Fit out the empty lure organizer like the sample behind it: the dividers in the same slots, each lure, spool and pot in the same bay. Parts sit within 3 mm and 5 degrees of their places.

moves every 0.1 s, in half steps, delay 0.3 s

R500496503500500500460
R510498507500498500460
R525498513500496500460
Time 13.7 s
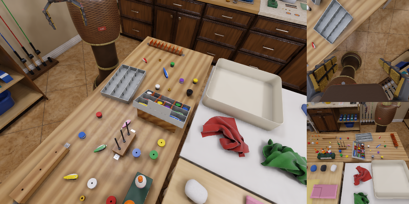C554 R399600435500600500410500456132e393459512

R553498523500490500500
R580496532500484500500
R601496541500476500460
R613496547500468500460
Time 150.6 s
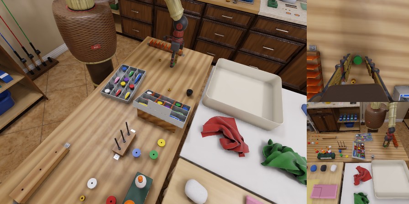C554 R543671461500600500466500406045e481517477

R497496502500500500478
hold
hold
R497496500
hold
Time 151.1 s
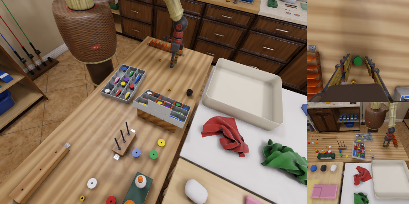C554 R543671461500600500466500406045e482518477

hold
hold
hold
R497496502500500500495
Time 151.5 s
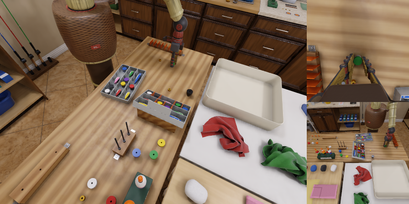C554 R543671461500600500466500406027e482518477

hold
hold
R497496500
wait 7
R497496502
Re509502498
hold
hold
R496478501
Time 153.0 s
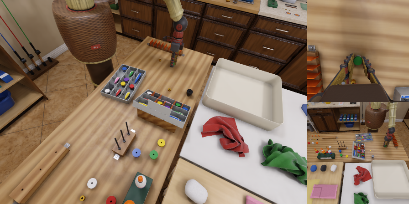C554 R543671461500600500466500406027e482518477

R496460501
R489440496
R474436492
R448442484
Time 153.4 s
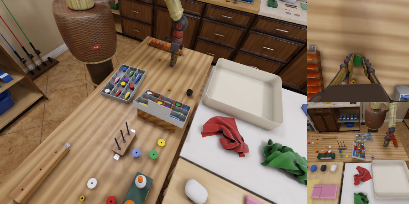C554 R543669461500600500466500406027e482517477

R422454476
R395470467
R381482462
R369492459
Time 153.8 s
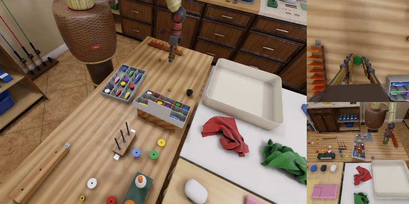C554 R538659459500600500467500406027e476506477

R367496460
R369496459498500501500
R369498459
R369496459
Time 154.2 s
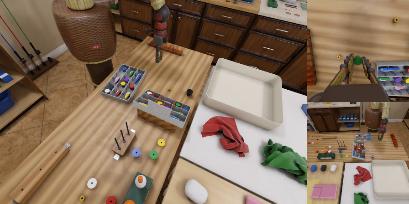C554 R512655451501600500466501406026e464496472

R367498458
R369498456
R371502459
R385508464
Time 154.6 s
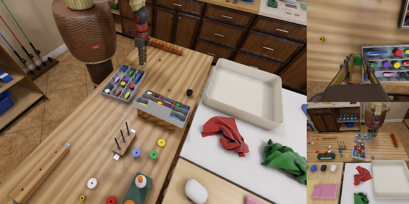C554 R486655442501600500466501406026e452490465

R404514473
R437520480
R464522489
R486514495
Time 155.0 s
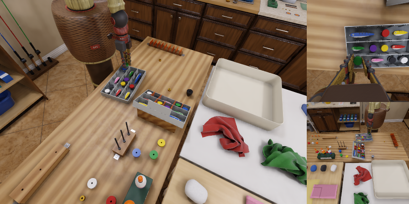C554 R461657434501600500466501406026e439488456

hold
R497496500
hold
hold
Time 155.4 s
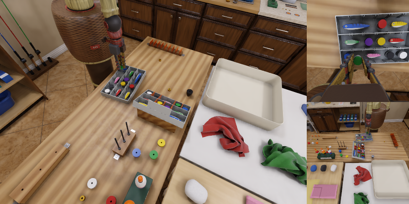C554 R455661432500600500466500406026e437491452

hold
hold
R500498500
hold
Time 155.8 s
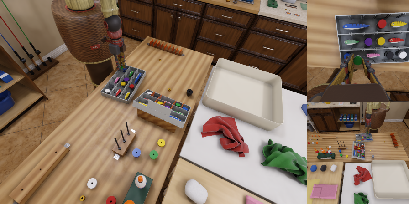C554 R455661432500600500466500406026e436491452

hold
hold
R496512501
R494528499
R494540499
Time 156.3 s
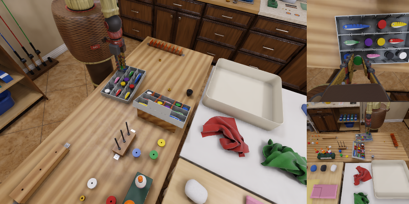C554 R455661432500600500466500406026e437491451

R497538500
R497528502
R498516501499500498510
R497506502500500500505
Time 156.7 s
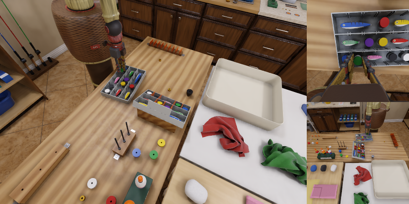C554 R455667431500600500466500406026e439495449

hold
hold
hold
hold
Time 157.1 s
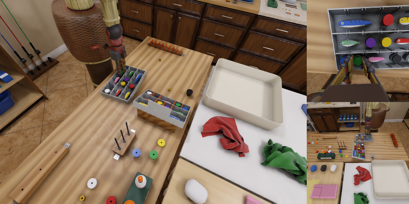C554 R454671432500600500466500406029e440499447

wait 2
R498480501
R498462501
R497446500
R497444502500500500482
R503454510500498500500
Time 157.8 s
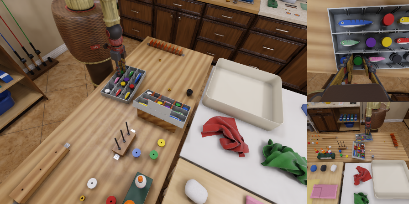C554 R454670432500600500466500406032e440499447

R511468524500496500500
R526480551500488500500
R540486575500478500500
R548492597502466499500
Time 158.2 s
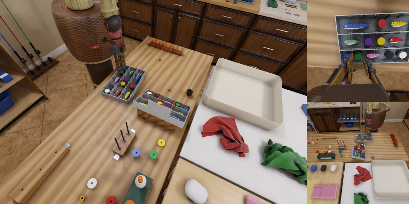C554 R455660432500600500467500406032e437490452

R551494604502458499500
R550496605502452499500
R550498603502448499500
R551498600502444499500
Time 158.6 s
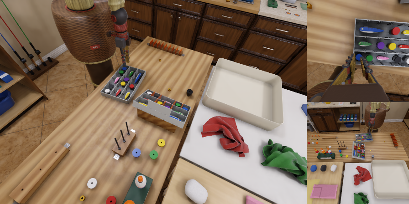C554 R462657446500600499480499402014e442487462

R551498600502442499500
R551498600502442499500
R549498601502442499500
R550498603502442499500
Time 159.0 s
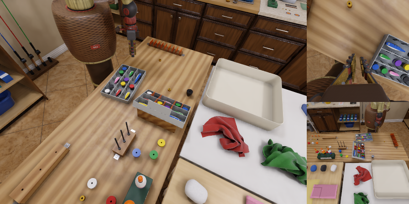C554 R473657467500600499516499401014e450487477

R550498603502442499500
R552498601503444500500
R550498603503448500500
R554498605504452499500
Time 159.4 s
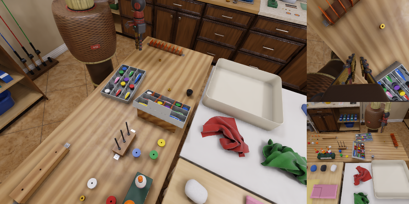C554 R483657487500600499553499415014e456487492

R553500606503456498500
R548502597502466499500
R540506583502476499500
R528510557
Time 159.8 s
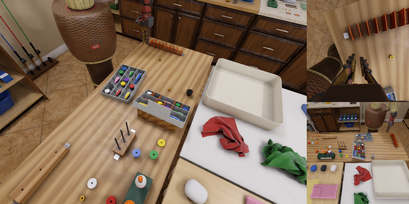C554 R493657504499600499578500437014e461489506

R517512535
R506506515502498499500
R500500507
hold
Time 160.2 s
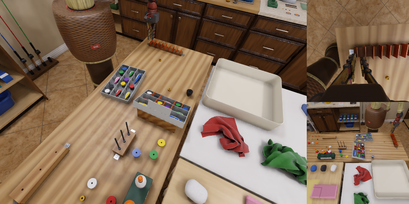C554 R503659524500600499590500455014e464493517

hold
hold
R496506501
R493514500
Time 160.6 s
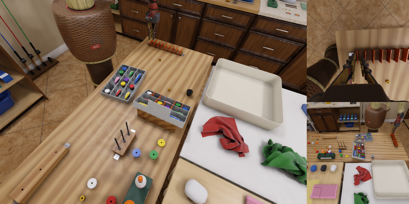C554 R504660526500600499590500456014e465494518

R492520499
R494518499
R496514501
R498508501
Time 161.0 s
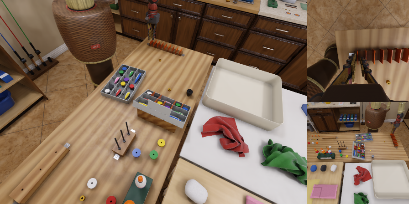C554 R503662526500600500590500456014e465495518

R498504501
hold
hold
R496496501500500500486
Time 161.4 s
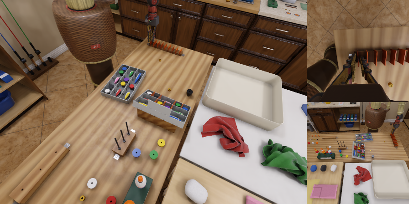C554 R503665526500600500590500456014e467498518

hold
R498498501
R498498501
hold
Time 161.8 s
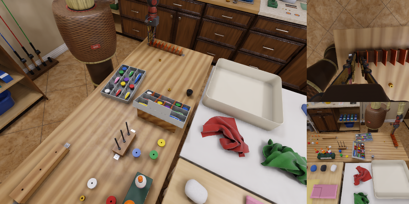C554 R503666526500600500590500456014e467498518

hold
hold
hold
hold
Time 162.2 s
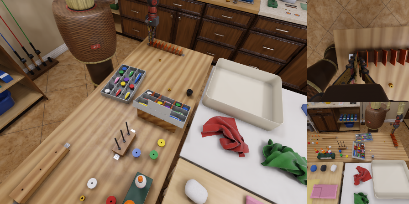C554 R503666526500600500590500456002e467499518

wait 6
R496496501
hold
hold
R496480501
R496464501
R494448492500504500500
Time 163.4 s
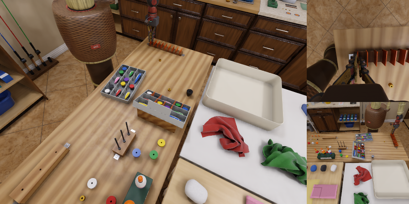C554 R503666526500600500590499456002e467498518

R492444476500510500500
R492448446500520500500
R486462418501530502500
R481478399501542502500
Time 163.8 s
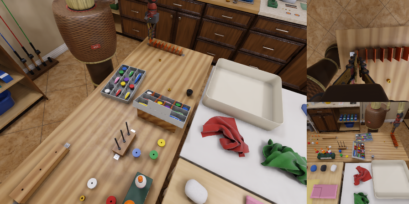C554 R502660525500600500590500456002e464494518

R478488391498550501500
R478494391497556500500
R479496393497560500500
R479496396497562500500
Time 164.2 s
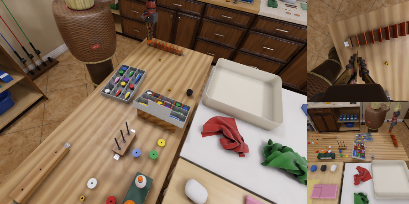C554 R500652508500600501576501435002e460487507

R479496396498562501500
R479498396498564501500
R480498395497564500500
R479498393497562500500
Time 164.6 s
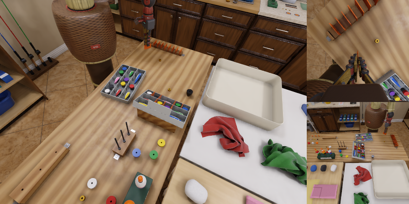C554 R496652486500600501543501410002e458486493

R478498391497558500500
R478500389498554501500
R478502389498548501500
R481506399498538501500
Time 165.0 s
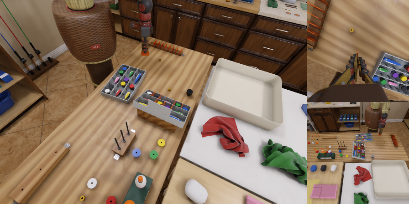C554 R492652464501600501501501400002e455486479

R483514415496528501500
R488518441496516501500
R493520468
R496512488
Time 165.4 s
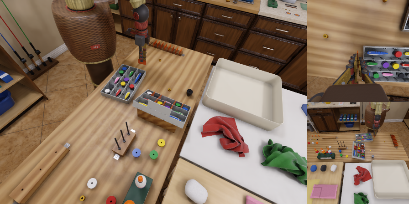C554 R489653445500600502473502404002e452488466

hold
hold
hold
hold
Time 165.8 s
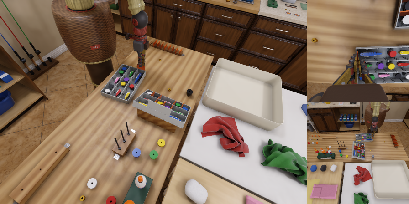C554 R487657436500600500466500406002e452492460

R498500501
R498504501
R498504501
R498504501
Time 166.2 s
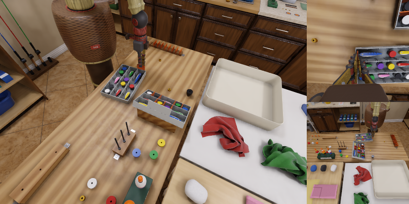C554 R487657436500600500466500406002e452492460

hold
hold
hold
hold
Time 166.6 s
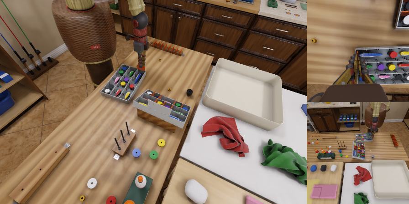C554 R488658436500600500466500406002e453493460

R497500500
R497506500
R497508500
R497508502
R497506502
R497508502
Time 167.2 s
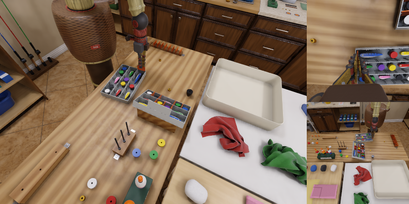C554 R488659436500600500466500406002e453494459

R496508501
R497508500
R497508500
R497508502
